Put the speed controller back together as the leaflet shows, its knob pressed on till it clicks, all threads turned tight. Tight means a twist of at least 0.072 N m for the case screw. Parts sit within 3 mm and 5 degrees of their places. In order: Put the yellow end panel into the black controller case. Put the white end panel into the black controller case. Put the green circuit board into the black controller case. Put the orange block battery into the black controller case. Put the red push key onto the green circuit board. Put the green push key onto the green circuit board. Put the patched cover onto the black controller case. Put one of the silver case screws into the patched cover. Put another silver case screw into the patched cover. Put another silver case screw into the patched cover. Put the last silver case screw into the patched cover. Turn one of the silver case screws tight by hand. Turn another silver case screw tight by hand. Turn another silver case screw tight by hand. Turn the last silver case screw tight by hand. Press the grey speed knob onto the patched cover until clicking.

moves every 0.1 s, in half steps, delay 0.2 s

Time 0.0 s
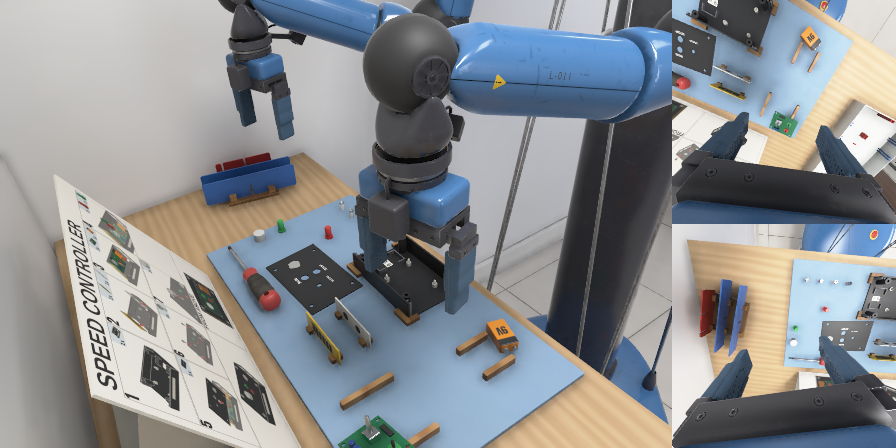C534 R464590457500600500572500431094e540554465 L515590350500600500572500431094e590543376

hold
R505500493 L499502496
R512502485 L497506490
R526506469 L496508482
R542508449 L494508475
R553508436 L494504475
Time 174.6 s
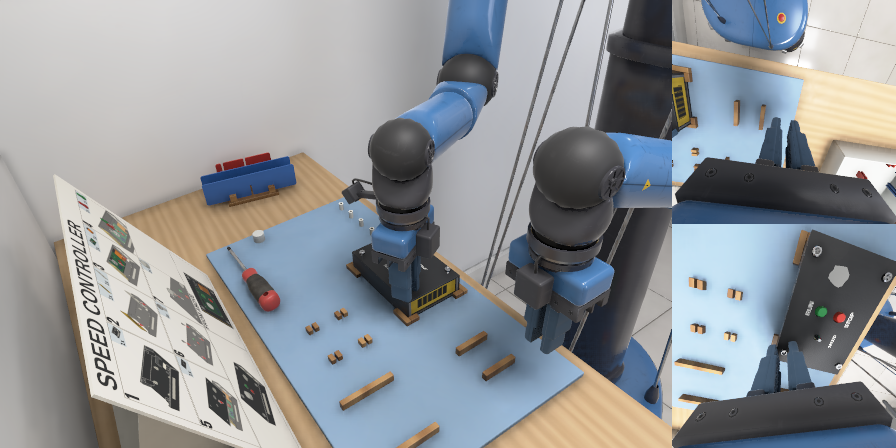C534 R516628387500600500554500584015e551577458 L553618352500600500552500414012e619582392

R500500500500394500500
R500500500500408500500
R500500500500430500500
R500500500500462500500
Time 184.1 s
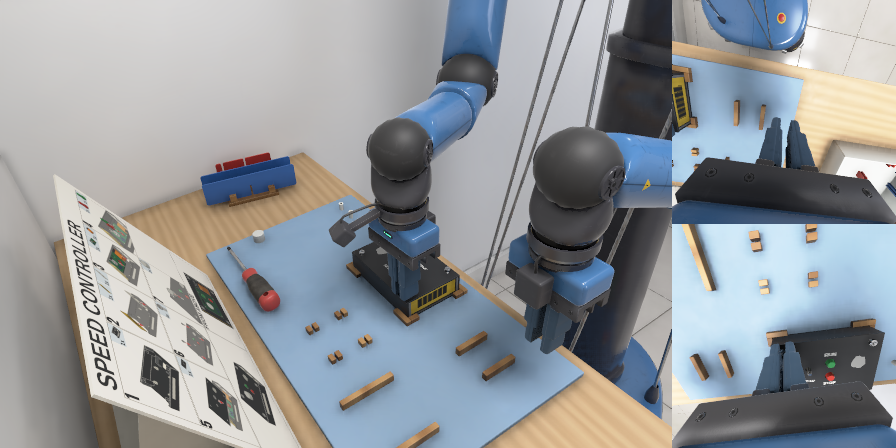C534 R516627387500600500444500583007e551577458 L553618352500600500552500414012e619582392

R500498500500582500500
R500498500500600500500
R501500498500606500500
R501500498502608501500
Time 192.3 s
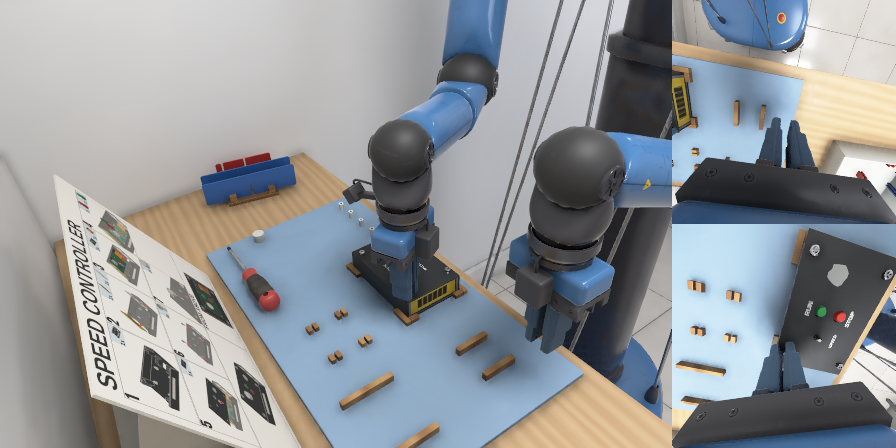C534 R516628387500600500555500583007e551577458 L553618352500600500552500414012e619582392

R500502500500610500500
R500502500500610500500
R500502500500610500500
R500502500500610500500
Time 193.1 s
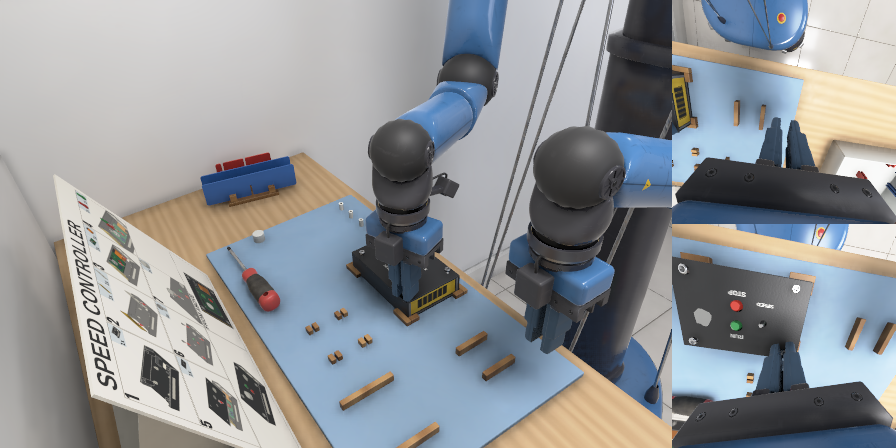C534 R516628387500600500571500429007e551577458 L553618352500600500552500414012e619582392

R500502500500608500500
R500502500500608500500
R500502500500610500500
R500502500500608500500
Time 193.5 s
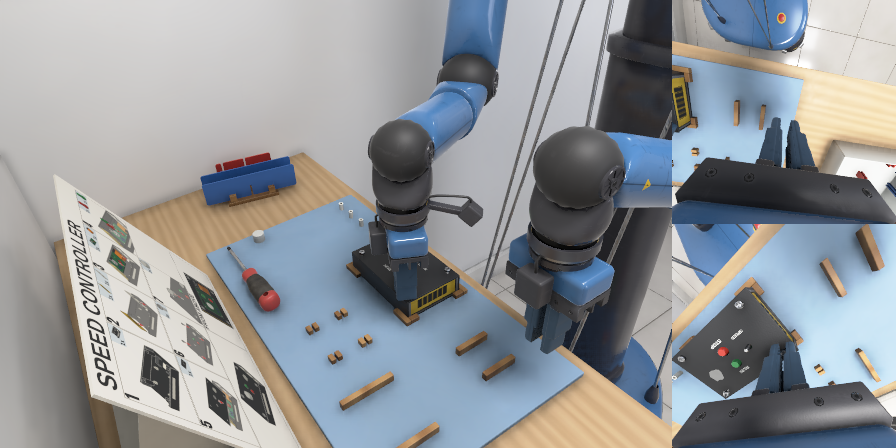C534 R516628387500600500496500400008e551577458 L553618352500600500552500414012e619582392

R500502500500598500500
R500502500500582500500
R500502500500550500500
hold
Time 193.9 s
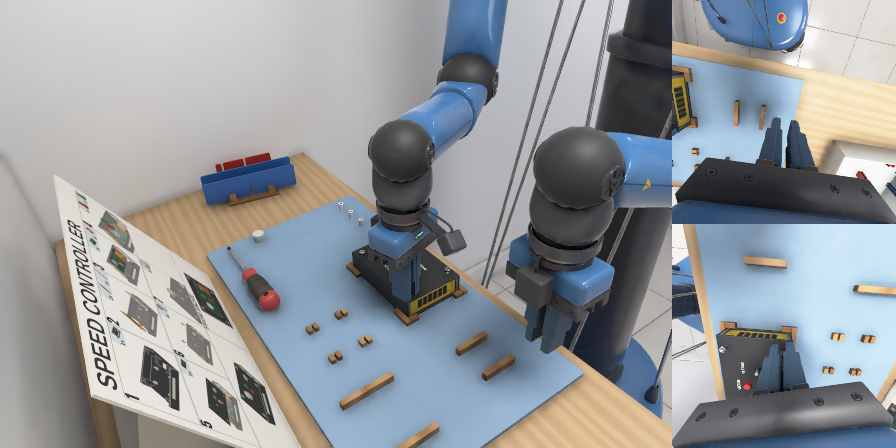C534 R516628387500600500425500434008e551577458 L553618352500600500552500414012e619582392

hold
hold
R500502500500516500500
R500502500500536500500
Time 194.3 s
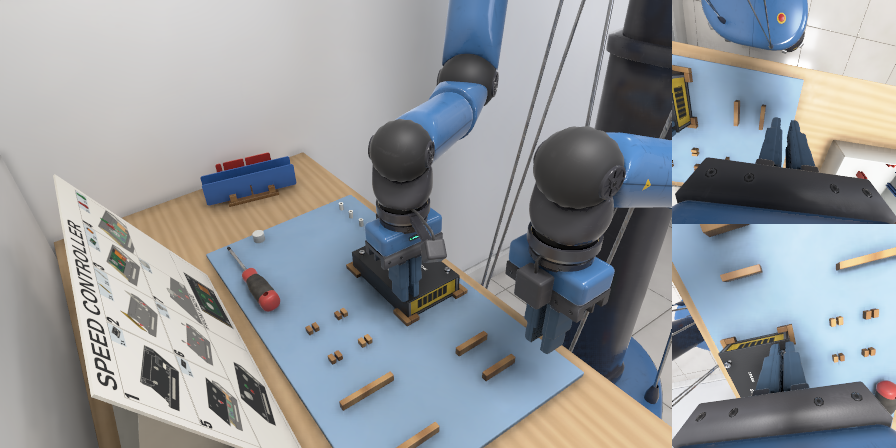C534 R516628387500600500412500452007e551577458 L553618352500600500552500414012e619582392

R500502500500566500500
R500502500500588500500
R500502500500574500500
R500502500500548500500
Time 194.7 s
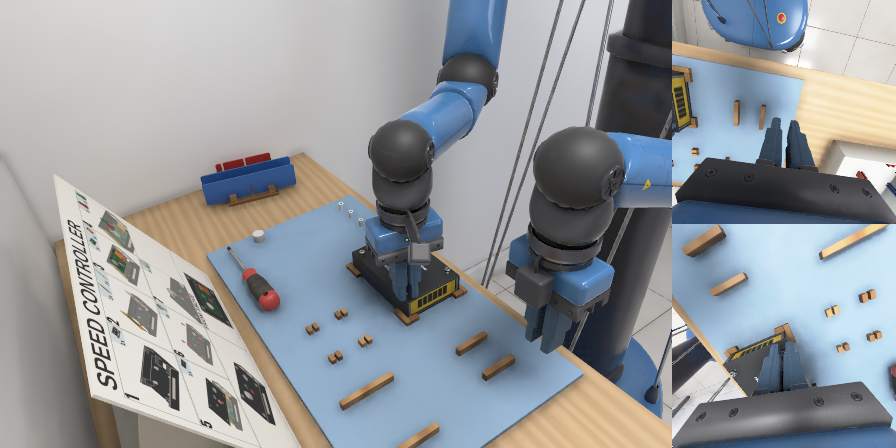C534 R516628387500600500402500479007e551577458 L553618352500600500552500414012e619582392

R500500500500524500500
R500500500500508500500
hold
hold
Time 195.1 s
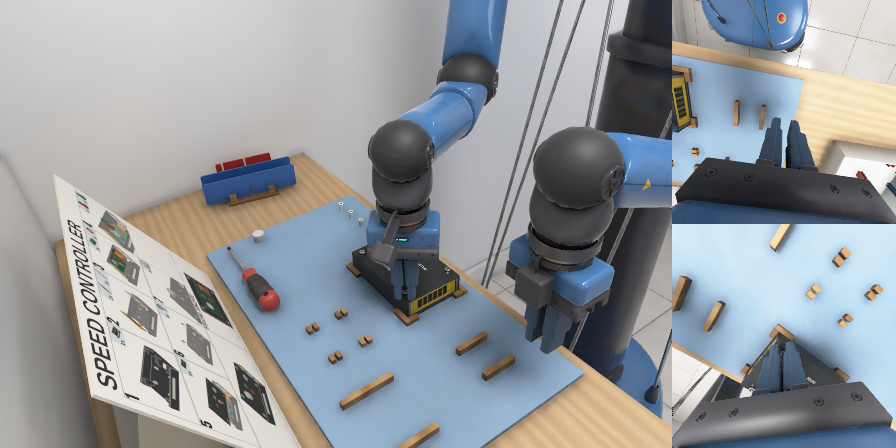C534 R516628387500600500402500518008e551577458 L553618352500600500552500414012e619582392

R500500500500500500507
hold
hold
hold
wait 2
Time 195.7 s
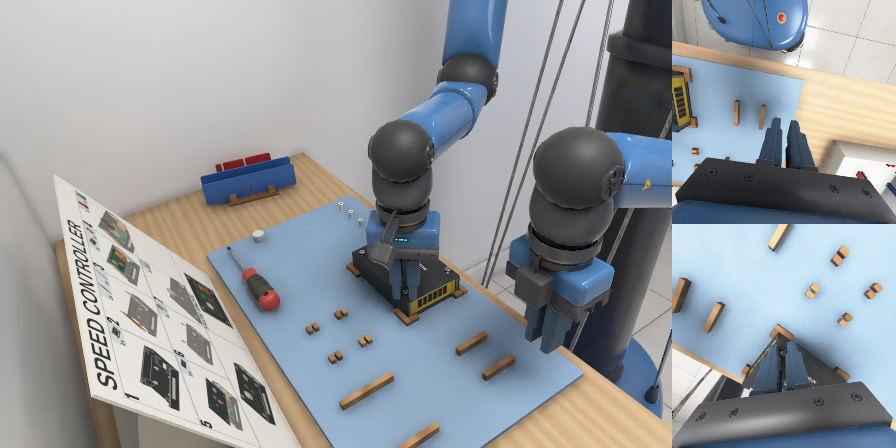C534 R516628387500600500402500519014e551577458 L553618352500600500552500414012e619582392

R500496500500494500500
R500488500500482500500
R499480502500462500500
R497476505500442500500
R495482509500428500500
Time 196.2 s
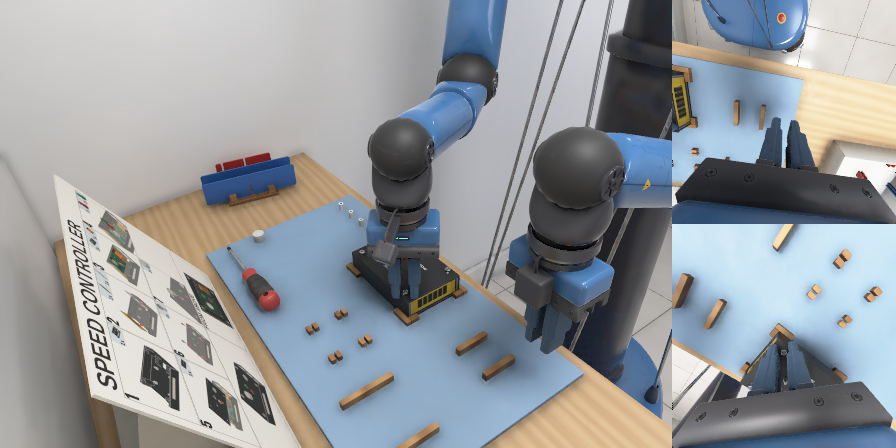C534 R516627387500600500401500515014e551577458 L553618352500600500552500414012e619582392

R493492512500420500500
R492498516500416500500
R491500518500412500500
R490500515500412500500
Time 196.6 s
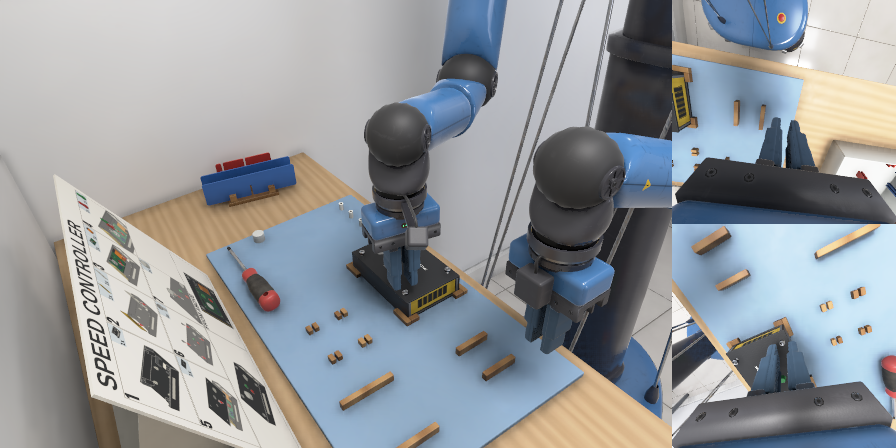C534 R515623389500600500408500461014e551577459 L553618352500600500552500414012e619582392

R490500515500412500500
R492498516500412500500
R492498516500412500500
R490500515500414500500
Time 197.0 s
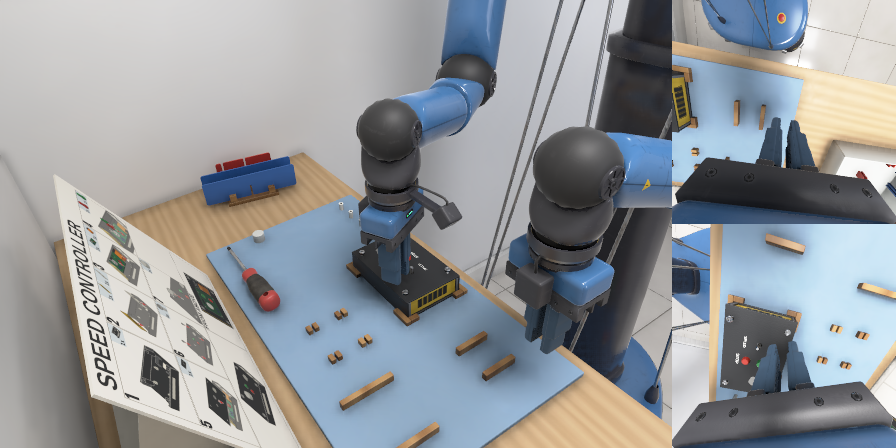C534 R513623392500600500452500412014e551578461 L553618352500600500552500414012e619582392

R489500517502414501500
R491500518502412501500
R492500516500412500500
R490500515500412500500
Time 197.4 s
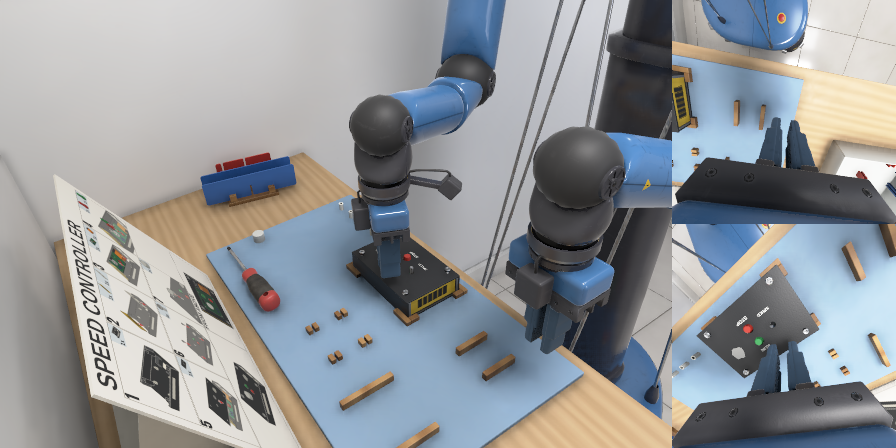C534 R511623396500600500517500401014e551579463 L553618352500600500552500414012e619582392

R492500516500412500500
R491500518500412500500
R491500518500412500500
R490498515500414500500
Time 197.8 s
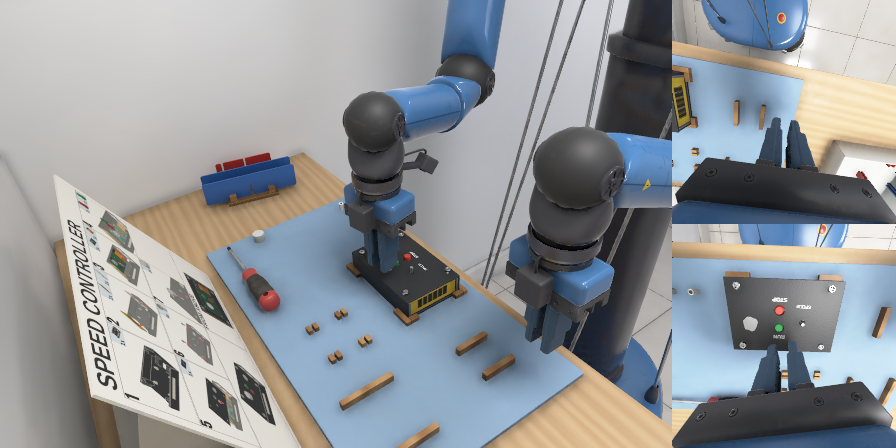C534 R509623399500600500569500428014e551579465 L553618352500600500552500414012e619582392

R490498515500414500500
R492500516502412501500
R492500516502412501500
R492500516500412500500
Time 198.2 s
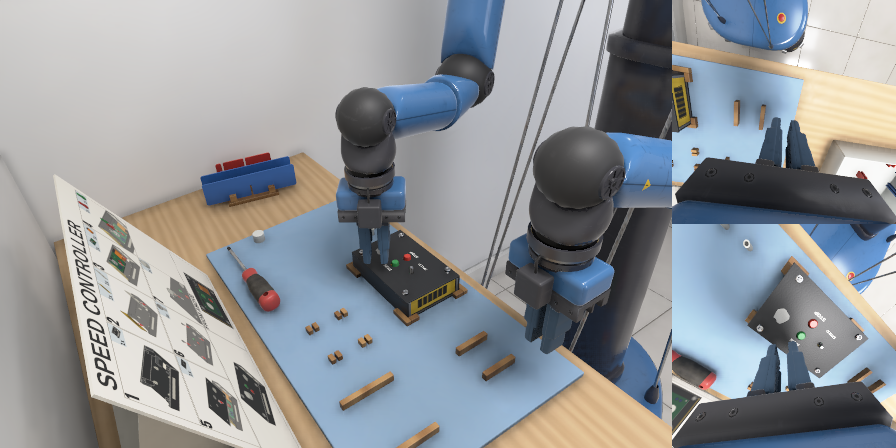C534 R506623403500600500600500494014e552580467 L553618352500600500552500414012e619582392

R492500516500412500500
R489500517500412500500
R489500517500412500500
R490500515500414500500
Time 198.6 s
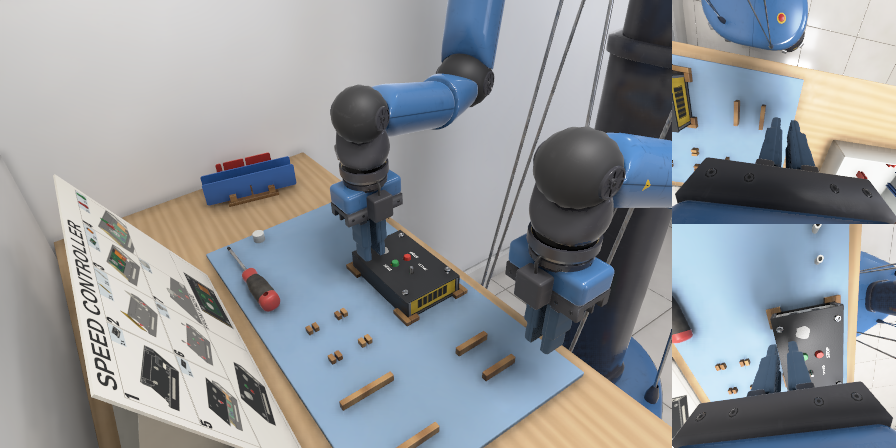C534 R505623407500600500581500558014e552580469 L553618352500600500552500414012e619582392

R492498516500414500500
R492500514500420500500
R493504512500430500500
R495508509500440500500
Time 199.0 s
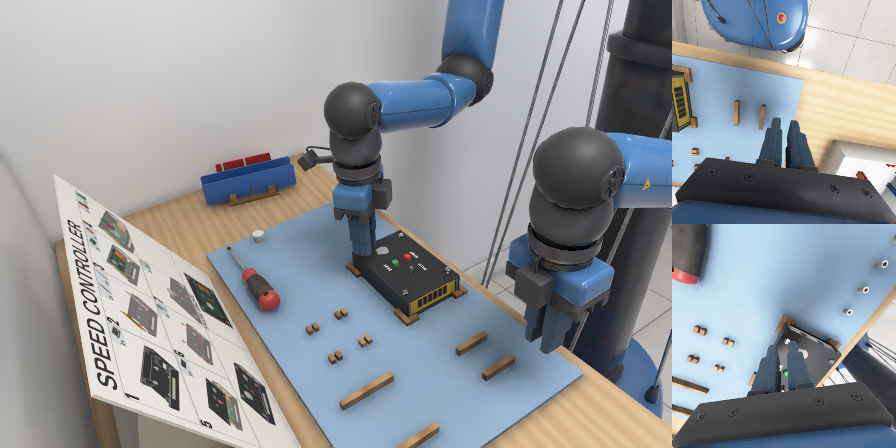C534 R502623410500600500528500596014e552580470 L553618352500600500552500414012e619582392

R498514504500450500500
R500518500500462500500
R500514500500472500500
R500508500499482502500
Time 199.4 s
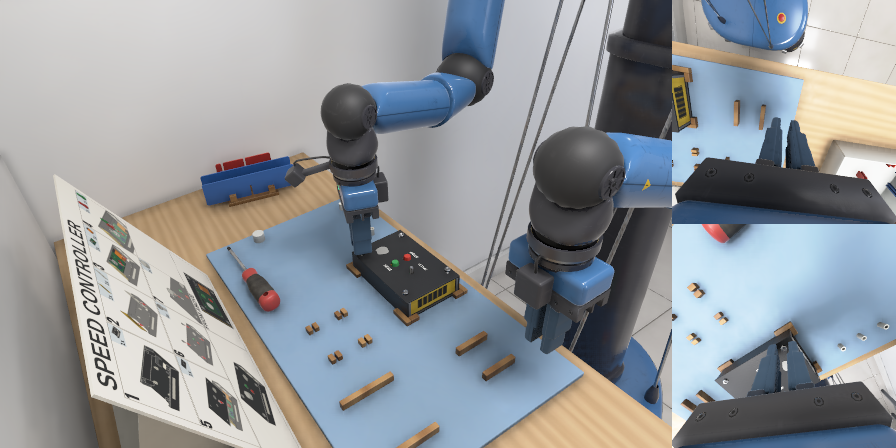C534 R501625412500600500481500598014e552580471 L553618352500600500552500414012e619582392

hold
hold
hold
R500500500500500500491
